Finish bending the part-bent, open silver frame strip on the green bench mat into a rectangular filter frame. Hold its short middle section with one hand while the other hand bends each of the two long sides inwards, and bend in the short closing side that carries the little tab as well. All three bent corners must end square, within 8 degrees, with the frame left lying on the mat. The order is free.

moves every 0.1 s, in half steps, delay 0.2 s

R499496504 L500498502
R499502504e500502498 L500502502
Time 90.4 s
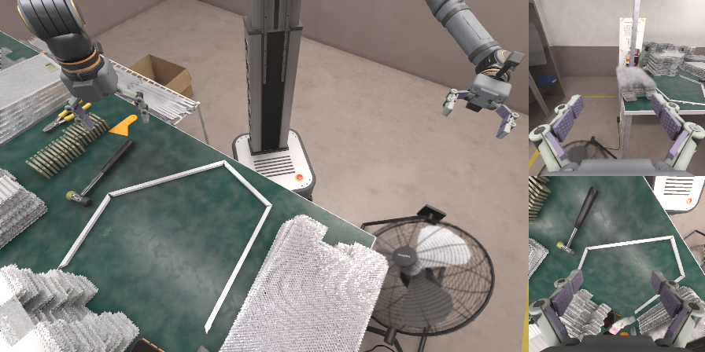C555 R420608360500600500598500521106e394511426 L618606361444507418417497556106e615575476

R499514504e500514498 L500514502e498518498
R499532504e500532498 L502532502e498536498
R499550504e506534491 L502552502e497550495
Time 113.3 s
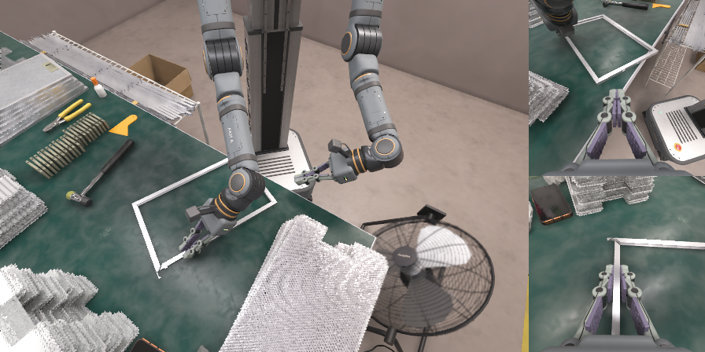C555 R453663306436564458445500584010e474595403 L530654356416554500499500600000e569603436

R488496486
L511494508
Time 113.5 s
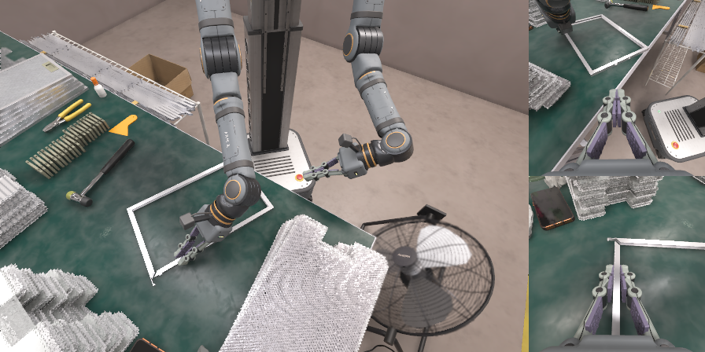C555 R452663303436564457445500584010e474592400 L534652357416554498498500600000e570604437

R498496502
hold
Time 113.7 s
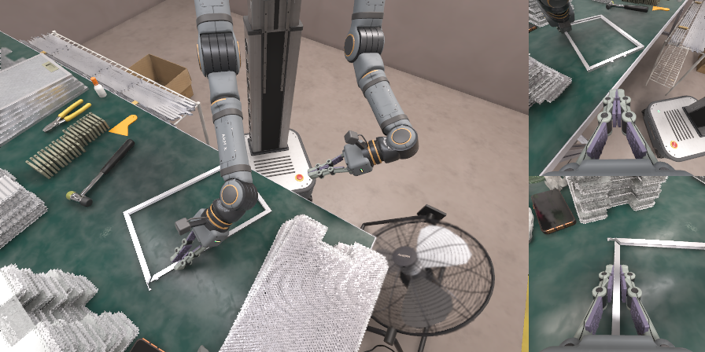C555 R450663300436564458445500584010e474588396 L536651358415553497497500600000e572605439

hold
hold
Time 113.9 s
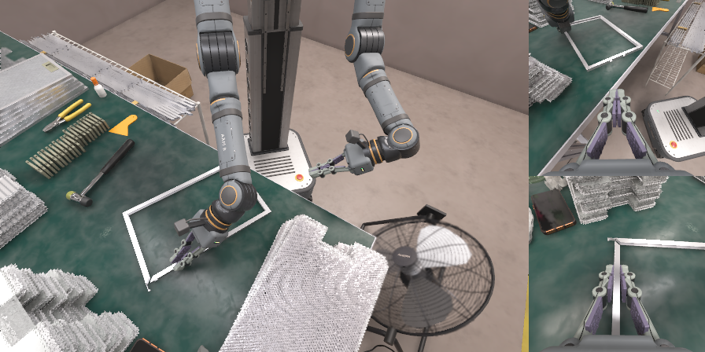C555 R450663300436564458445500583010e474588396 L537651358415553497497500600000e572605439

hold
hold
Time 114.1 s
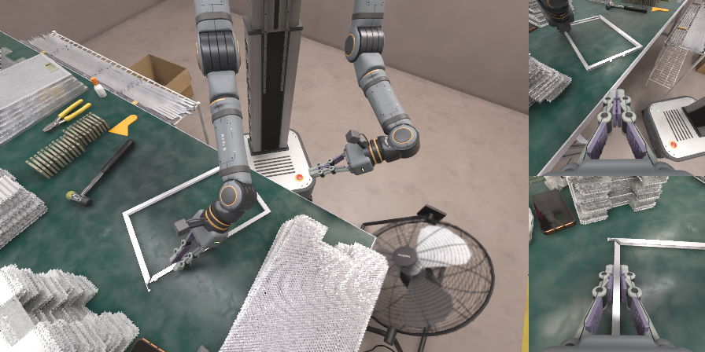C555 R450663300436564458445500583010e474588396 L537651358415553497497500600000e572605439

hold
L500500500
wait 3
R499496504500500500540 L507494505500498498540
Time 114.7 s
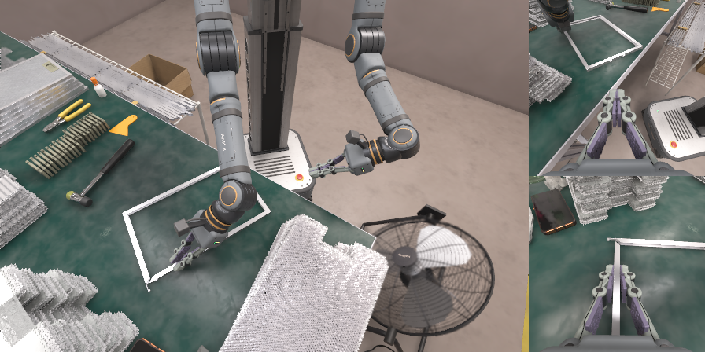C555 R450663300436564458445500583010e474588396 L537652358415553497497500600000e572605439

R499496504500500500540 L515490510501494496540
R499496504500500500540 L530484517501490492540
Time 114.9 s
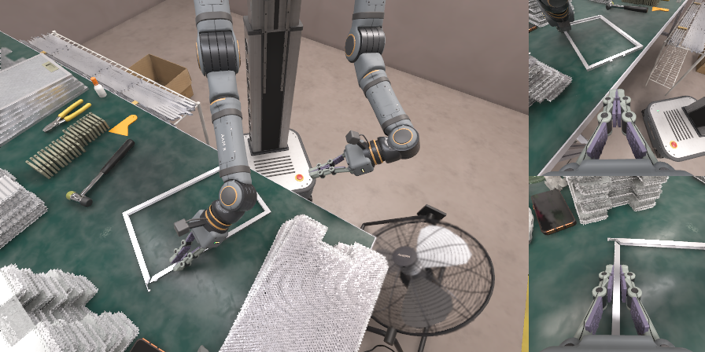C555 R450663300436564458445500583010e474587395 L537651358415553497497500600000e572605439

R499494506500500500540 L543478521500486490540
R501490506500500500540 L552474527500484488540
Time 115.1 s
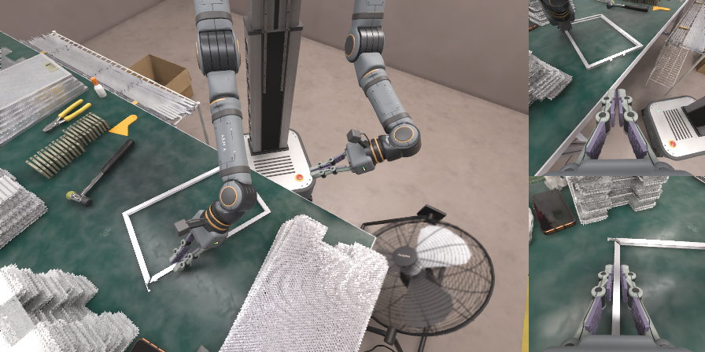C555 R450663300436564458445500584022e474587395 L539651359416555495494500600013e572606441

R503484509500500500540 L554472529500484488540
R506470513500500500540 L547476526502486490540
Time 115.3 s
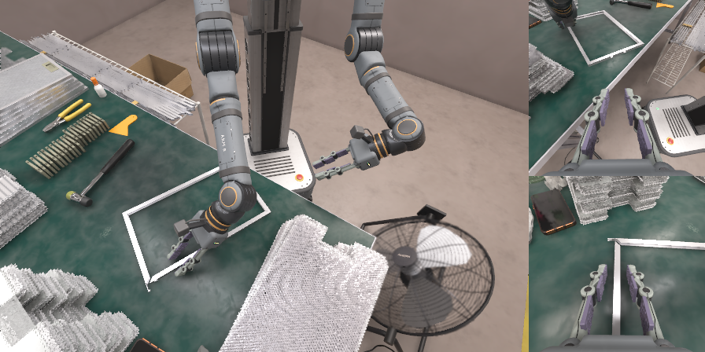C555 R450663300436564458445500584048e474587395 L542649361419557492490500599041e573608446

R509458522500498500540 L533480520501490492540
R517442535500498500530 L520488511501494496537
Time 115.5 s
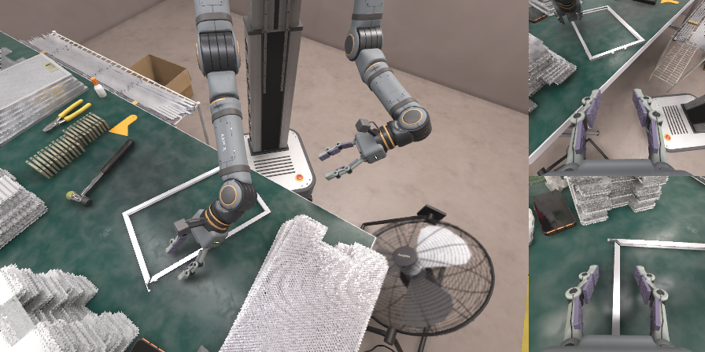C555 R450661300436564458445500584076e474590397 L547647363421560488485500599069e575610450

R522430550500496500500
R532420568500494500500
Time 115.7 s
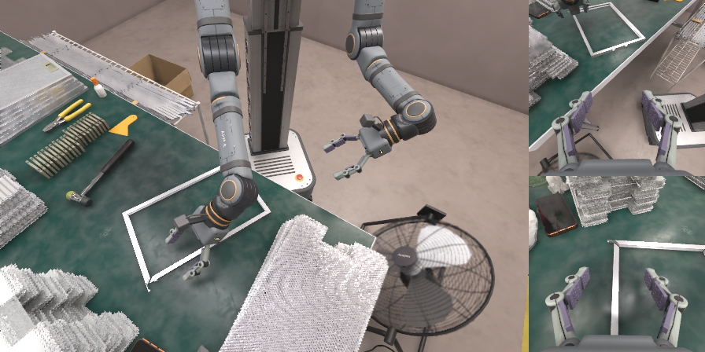C555 R451657302436564457444500583103e473595403 L549646364422561487483500599096e576610452

R536416579
R537422583500494502500
